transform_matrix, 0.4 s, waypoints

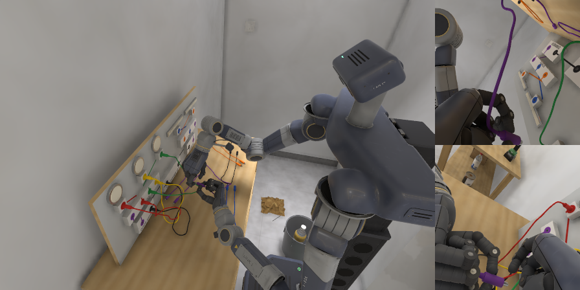R 510 -7 202, 5 -2 -100, 36 93 -1, 15, tips 17 26 107, 17 68 108, 6 44 67, -10 41 59, -22 41 53. L 496 -4 203, 91 -29 29, 30 95 0, 0, tips 16 -35 106, 25 -55 109, 7 -45 63, -10 -42 57, -22 -41 51. Base. Camera 302 626 878, 16 -79 -59, -98 -21 2
right matrix: -0.931 0.363 0.046 0.510 0.362 0.932 -0.024 -0.007 -0.052 -0.005 -0.999 0.202; gripper: 0.015; thumb: 0.017 0.026 0.107; index: 0.017 0.068 0.108; middle: 0.006 0.044 0.067; ring: -0.010 0.041 0.059; little: -0.022 0.041 0.053
left matrix: 0.275 0.303 0.913 0.496 -0.088 0.953 -0.290 -0.004 -0.958 -0.001 0.288 0.203; gripper: 0.000; thumb: 0.016 -0.035 0.106; index: 0.025 -0.055 0.109; middle: 0.007 -0.045 0.063; ring: -0.010 -0.042 0.057; little: -0.022 -0.041 0.051
base: 0.000 0.000 0.000

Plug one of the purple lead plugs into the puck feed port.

right matrix: -0.918 0.394 0.045 0.516 0.394 0.919 -0.025 -0.017 -0.051 -0.005 -0.999 0.223; gripper: 0.011; thumb: 0.018 0.029 0.107; index: 0.018 0.065 0.108; middle: 0.006 0.044 0.073; ring: -0.010 0.041 0.064; little: -0.021 0.039 0.059
left matrix: 0.280 0.285 0.917 0.506 0.011 0.954 -0.300 0.013 -0.960 0.094 0.264 0.200; thumb: 0.019 -0.040 0.103; index: 0.020 -0.049 0.105; middle: 0.007 -0.045 0.062; ring: -0.010 -0.043 0.056; little: -0.022 -0.042 0.050
